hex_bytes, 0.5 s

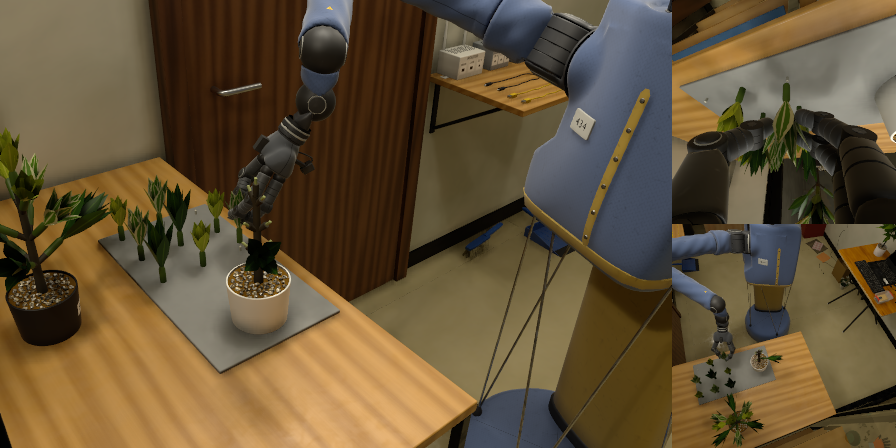R -168 661 1115, -56 81 -18, 31 0 -95, 24, tips 0 -23 175, 15 22 178, -15 24 178. Base. Camera 772, 2 53 85, 100 -4 0

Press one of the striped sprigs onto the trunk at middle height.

4E6A085EA7DDA4575FEEC8008227F28008008008007F27FC800800800
